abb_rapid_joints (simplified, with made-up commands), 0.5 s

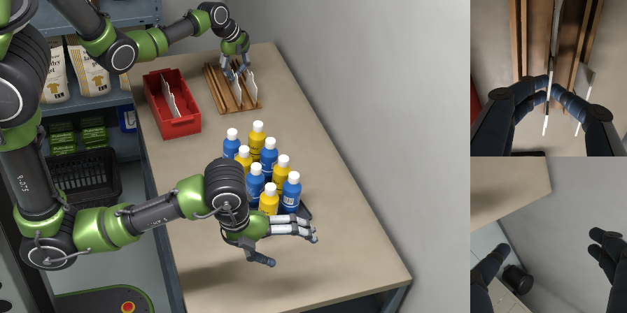R joints 9 -7 125 0 -106 -1, 524 -287 238, 78 -11 -62, 61 -9 78, 100, tips 0 -59 146, 12 58 147, -12 58 147. L joints 32 21 69 22 -56 145, 588 492 83, 0 0 -100, 100 6 0, 0, tips 0 9 146, 12 -7 147, -12 -8 147. Torso joints 800. Base. Camera 249 -890 1153, 17 68 -71, 98 -22 3
T_ROB_R: MoveAbsJ [8.9,-6.5,124.6,0.2,-106.2,-0.6], v10, fine, tool0;
T_ROB_R: g_MoveTo 99.6;
T_ROB_R: Set_thumb [0.0,-58.5,145.8];
T_ROB_R: Set_index [11.5,58.2,146.6];
T_ROB_R: Set_middle [-11.5,58.2,146.9];
T_ROB_L: MoveAbsJ [31.5,20.7,69.5,21.8,-55.6,145.1], v10, fine, tool0;
T_ROB_L: g_MoveTo 0.0;
T_ROB_L: Set_thumb [0.0,9.0,145.5];
T_ROB_L: Set_index [11.5,-7.0,147.1];
T_ROB_L: Set_middle [-11.5,-7.8,147.0];
Set_torso [799.7];
Set_base [0.0,0.0,0.0];

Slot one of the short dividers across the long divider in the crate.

T_ROB_R: MoveAbsJ [8.9,-6.6,124.7,0.2,-106.2,-0.6], v10, fine, tool0;
T_ROB_R: g_MoveTo 100.0;
T_ROB_R: Set_thumb [0.0,-58.8,145.8];
T_ROB_R: Set_index [11.5,57.8,147.5];
T_ROB_R: Set_middle [-11.5,58.3,146.9];
T_ROB_L: MoveAbsJ [34.7,18.0,87.3,34.4,-78.9,121.3], v200, fine, tool0;
T_ROB_L: g_MoveTo 0.5;
T_ROB_L: Set_thumb [0.0,0.7,141.1];
T_ROB_L: Set_index [11.5,0.7,143.4];
T_ROB_L: Set_middle [-11.5,-1.9,143.4];
Set_base [0.2,-0.1,0.0];
